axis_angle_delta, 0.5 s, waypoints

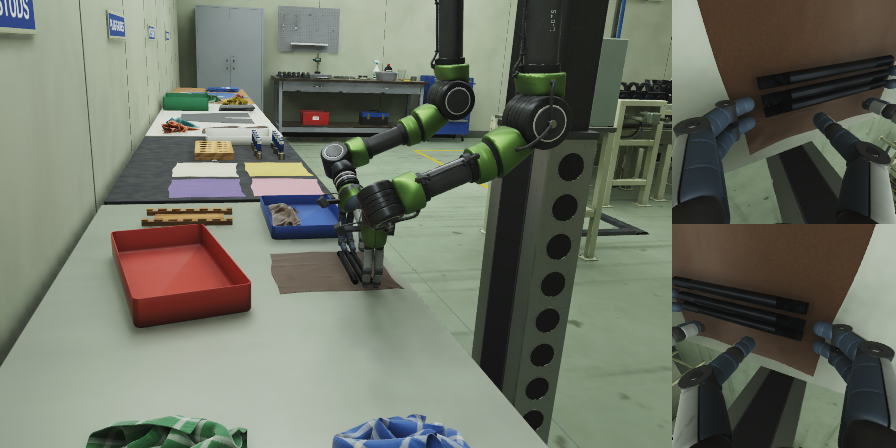R 309 -77 850, -5 34 -94, 17 -92 -34, 65, tips 0 -42 145, 12 40 146, -12 40 147. L 314 82 850, -7 -34 -94, -21 -92 34, 65, tips 0 42 145, 12 -40 147, -12 -40 147. Base. Camera 668 1257 1316, -22 -93 -29, -98 21 4

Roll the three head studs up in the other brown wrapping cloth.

right position: 0.0 -0.3 0.0; rotation: 0.97 0.25 0.04 0.1; gripper: 6.9; thumb: 0.0 0.0 0.0; index: 0.0 0.1 0.0; middle: 0.0 0.7 0.1
left position: 0.0 0.3 0.0; rotation: -0.95 0.30 0.00 0.1; gripper: 6.8; thumb: 0.0 0.0 0.0; index: 0.0 -0.1 0.0; middle: 0.0 -0.5 0.0
base: 0.0 0.0 0.0
